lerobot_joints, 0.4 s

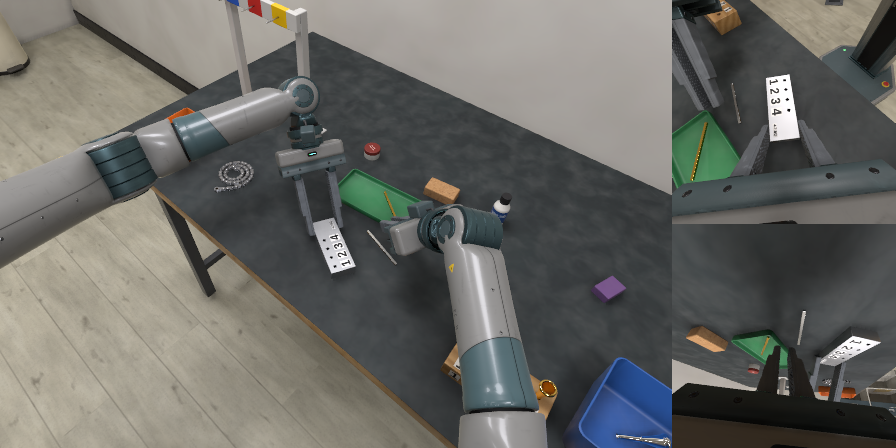R joints 65 8 -62 63 -104 58 -29, 783 126 829, 24 66 -71, -94 33 -1, 13. L joints 64 30 -52 54 93 -99 85, 702 233 800, -23 -53 -82, -91 41 0, 50. Torso joints 637. Camera 344 -168 1466, 44 45 -78, 72 -69 1
{"right_j1.pos": 65.0, "right_j2.pos": 7.6, "right_j3.pos": -61.5, "right_j4.pos": 62.5, "right_j5.pos": -103.9, "right_j6.pos": 58.0, "right_j7.pos": -29.4, "right_grip.pos": 11, "left_j1.pos": 64.3, "left_j2.pos": 29.9, "left_j3.pos": -52.3, "left_j4.pos": 54.1, "left_j5.pos": 93.2, "left_j6.pos": -98.8, "left_j7.pos": 85.4, "left_grip.pos": 39, "t1.pos": 637.1}

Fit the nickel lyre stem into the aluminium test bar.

{"right_j1.pos": 62.4, "right_j2.pos": 10.9, "right_j3.pos": -60.7, "right_j4.pos": 66.0, "right_j5.pos": -98.8, "right_j6.pos": 60.5, "right_j7.pos": -37.7, "right_grip.pos": 11, "left_j1.pos": 64.2, "left_j2.pos": 29.9, "left_j3.pos": -52.3, "left_j4.pos": 54.1, "left_j5.pos": 93.2, "left_j6.pos": -98.7, "left_j7.pos": 85.5, "left_grip.pos": 31, "t1.pos": 637.1}
